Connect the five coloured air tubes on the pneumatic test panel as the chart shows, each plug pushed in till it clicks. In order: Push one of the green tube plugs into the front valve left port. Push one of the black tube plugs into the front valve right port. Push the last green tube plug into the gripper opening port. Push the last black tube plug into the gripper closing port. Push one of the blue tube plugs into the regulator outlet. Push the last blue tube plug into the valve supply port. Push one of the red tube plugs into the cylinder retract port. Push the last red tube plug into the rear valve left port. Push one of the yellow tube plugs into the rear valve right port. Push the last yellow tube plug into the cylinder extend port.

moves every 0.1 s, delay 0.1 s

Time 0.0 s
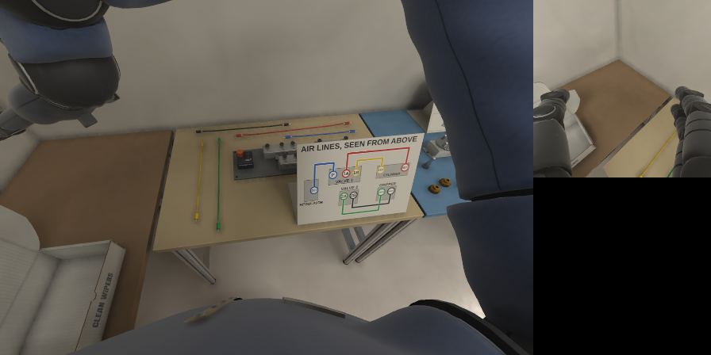C553 R408559333427550547556505583152t500408677i515590678m485590678e551493361

R499499499
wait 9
R499498498
R499494498e502498502
R499489498e502492502
R498483498e502486502
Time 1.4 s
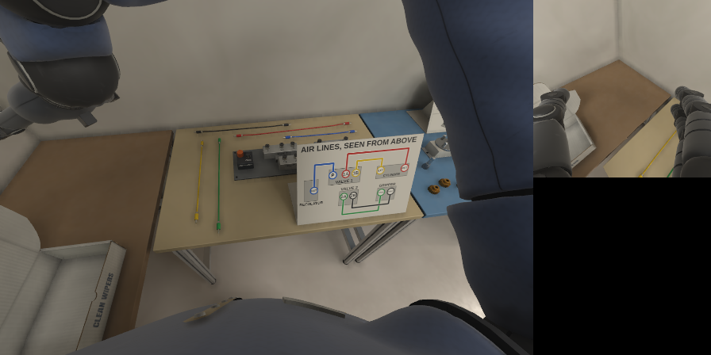C553 R408559333427550547556505583152t500408677i515590678m485590678e551494361

R498479498e503483502
R499474499e504480501
R499471499e505478501
R499474499e503480501
R499475499e503481502
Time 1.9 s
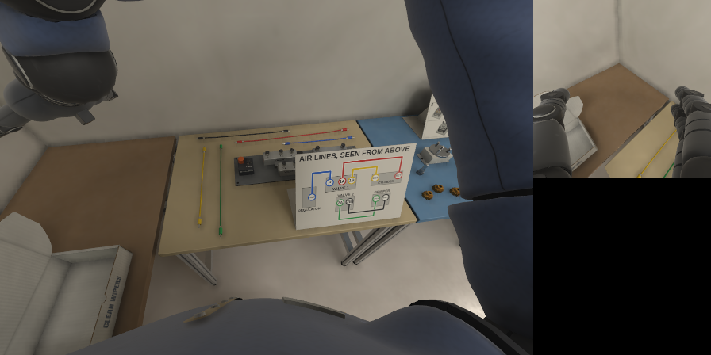C553 R408557333427550547556505583152t500408677i515590678m485590678e551492361

R499477499e503481502
R498477498e502481502
R498477498e502481502
R499476498e503481502
R499476499e503481502
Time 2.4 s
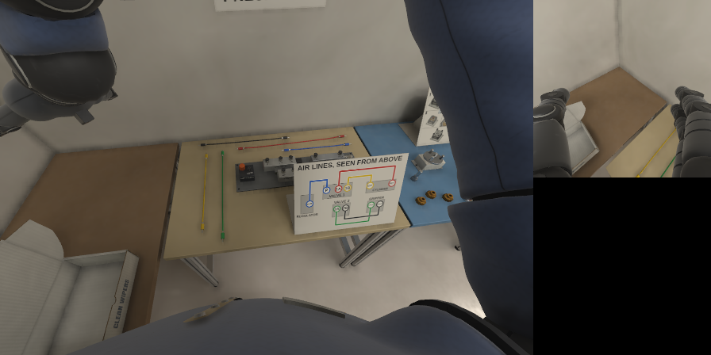C553 R408557333427550547556505583152t500408677i515590678m485590678e551493361

R499477499e503481502
R498477498e502481502
R499476498e503481502
R499476498e503481502
R499476499e503480502
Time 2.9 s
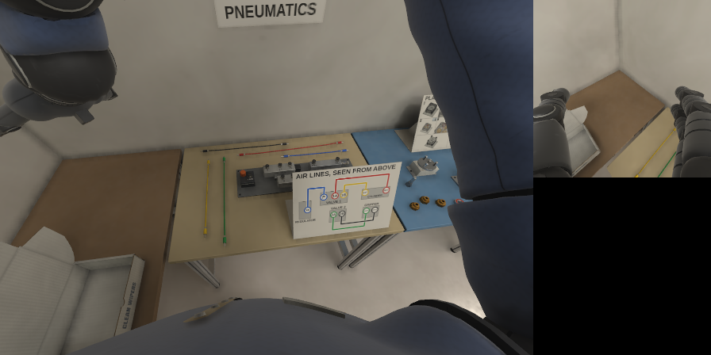C553 R408557333427550547556505583152t500408677i515590678m485590678e551493361

R498477498e502480502
R498477498e503481502
R499477498e503482502
R499480499e503484503
R499485499e501487504
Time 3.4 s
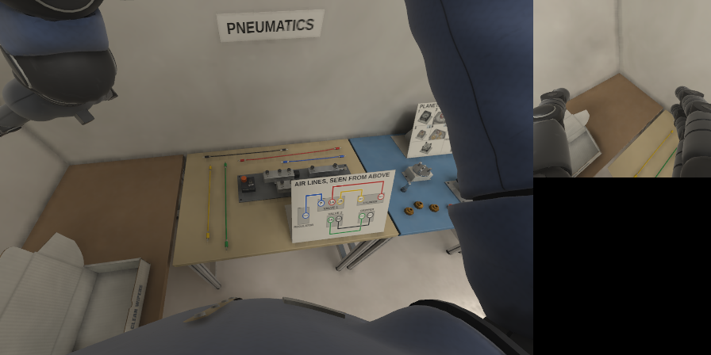C553 R408558333427550547556505583152t500408677i515590678m485590678e551493361

R498491498
hold
hold
R499498499
hold
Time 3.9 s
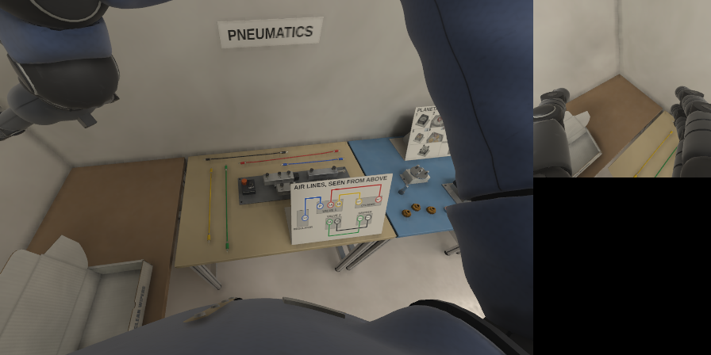C553 R408559332427550547556505583152t500408677i515590678m485590678e551494361

hold
B501500502
B503498510
B508495523
B513492537
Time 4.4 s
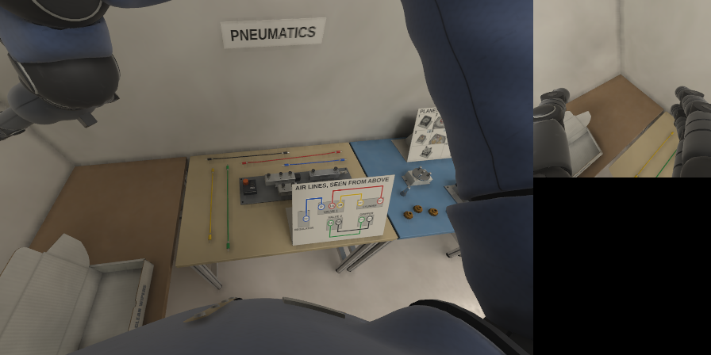C553 R408559333427550547556505583152t500408677i515590678m485590678e552494361

B518489550
B522487562
B525485570
B527485574
B528485576
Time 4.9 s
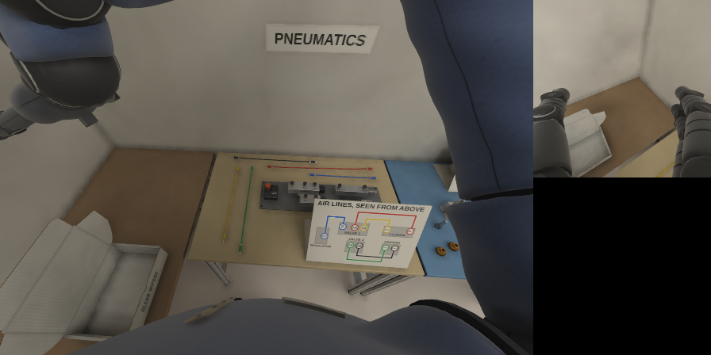C553 R408559333427550547556505583152t500408677i515590678m485590678e551494361

B527485575
B525485570
B522487562
B518489551
B514492538
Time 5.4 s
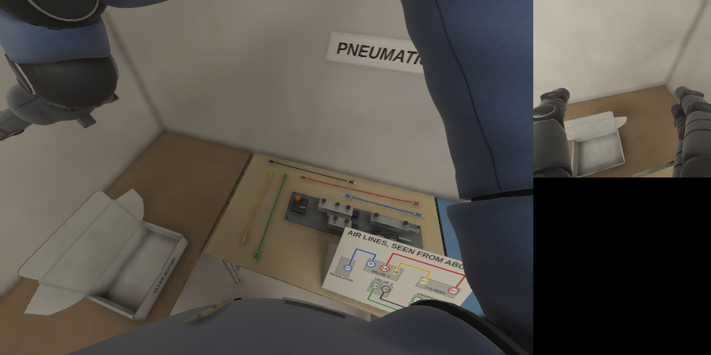C553 R408559332427550547556505583152t500408677i515590678m485590678e550493360

B509495524
hold
hold
hold
hold
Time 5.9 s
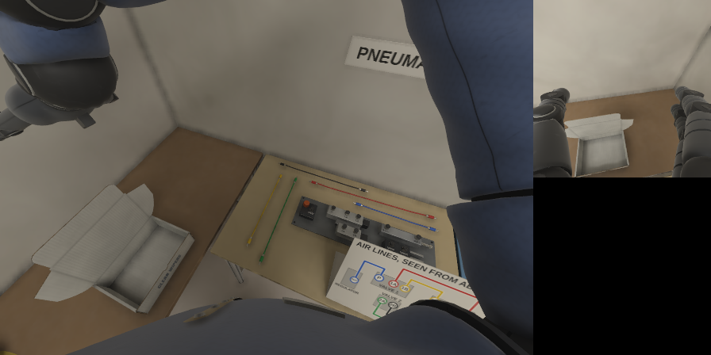C553 R408559332427550547556504583152t500408677i515590678m485590678e550493361

hold
hold
hold
hold
hold
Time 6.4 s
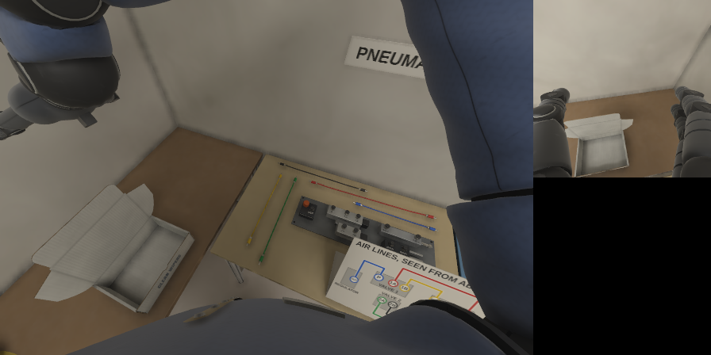C553 R408559333427550547556505583152t500408677i515590678m485590678e551494361

R512513509499504498500t500506500i500494500m500494500
R526527521497507496500t500512500i500488500m500488500
R534534527496509496500t500511500i500489500m500489500e524510506
R535533527496510496500t500509499i500490499m500490499e523490497
R534532526496510495500t500507499i500490499m500490499e521487495
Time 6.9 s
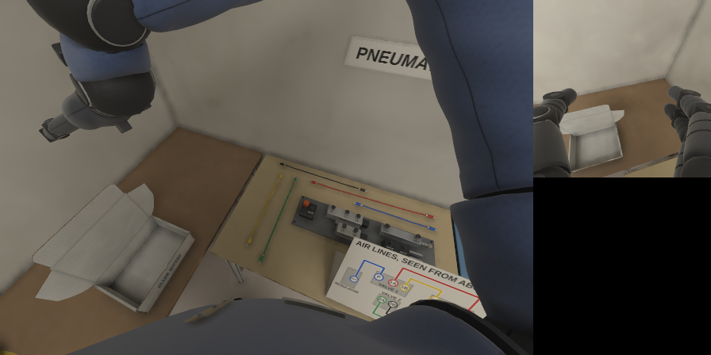C553 R421572343435556552565506575132t500421677i515576678m485576678e558494362

R533531525496510495500t500506500i500489500m500489500e521500500
R532533525496509495500t500506500i500488500m500488500e521513505
R532533526496509495500t500507500i500488500m500488500
R533533526496510495500t500508500i500488500m500488500
R534533526496510495500t500508500i500488500m500488500e517503501
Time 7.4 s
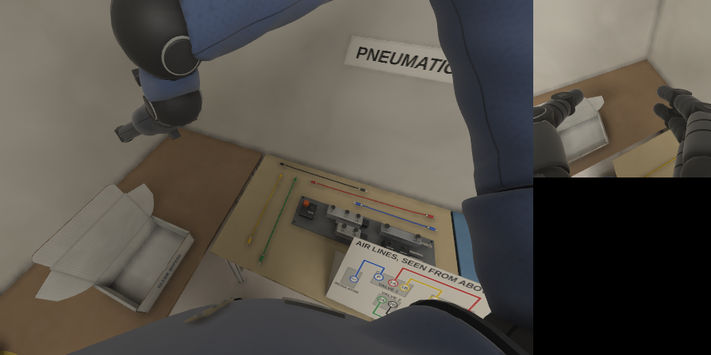C553 R439589357449564557577505563103t500432677i515558678m485558678e568498363

R533532524496510495500t500509500i500488499m500488499e516493497
R534531523496509495500t500509500i500488494m500488494e517497497
R535531521497509496500t500509500i500488488m500488488e521512503
R536531521497509496500t500509500i500487484m500487484e523520506
R538532521497509497500t500510498i500490488m500490488e523521505
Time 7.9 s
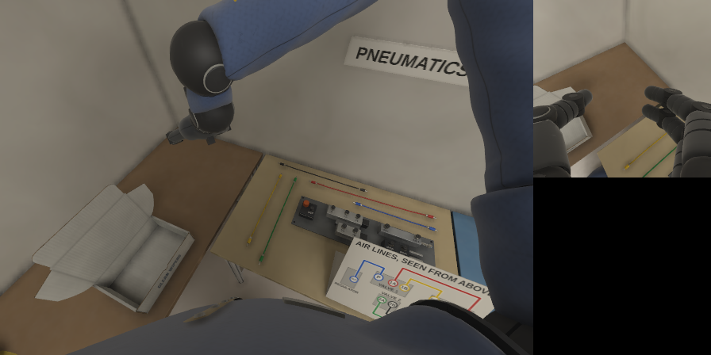C553 R458607370463571560587503549069t500446677i515537666m485537666e577500364

R538531520497509497500t500512492i500497494m500497494e524521504
R539531518498509497500t500512487i500498499m500498499e523520503
R538530516498509497500t500512485i500499500m500499500
R539529515498509498500t500509494i500497499m500497499
R540529514498509498500t500505503i500493498m500493498
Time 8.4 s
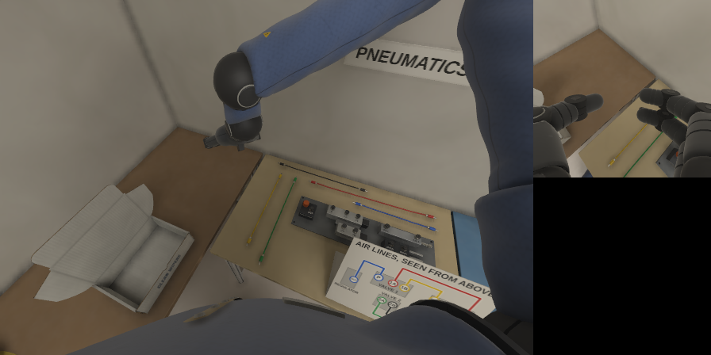C553 R479623380475575562594502535044t500465661i515531660m485531660e589510365

R542529514499509498500t500497503i500501500m500501500
R542529513499509498500t500500496i500502501m500502501e528519498
R543528511499509499500i500502501m500502501
R544528510500509499500t500505496i500496498m500496498
R545528509500509499500t500500499i500501500m500501500
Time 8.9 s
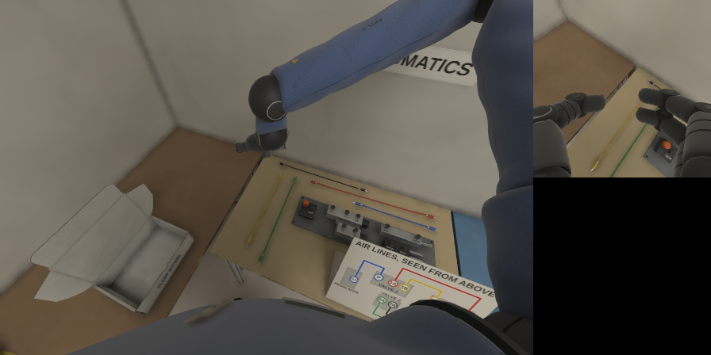C553 R500637387485577563598501522042t500466660i515531660m485531660e601518364

R545528508500508499500t500500499
R546527507500508499500e538523490
R546527507500508500500e543531487
R546527507500509500500e544534485
R547528507500509500500e543532483
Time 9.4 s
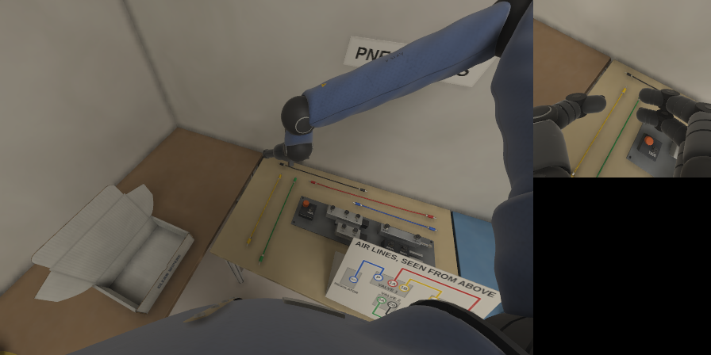C553 R527654392496577564600500505042t500467659i515532660m485532660e623534359

R546526508501508500500e542524480
R546527507501508499500
R545527507501508500500
R546528507500508500500
R547527507500508500500e539519475
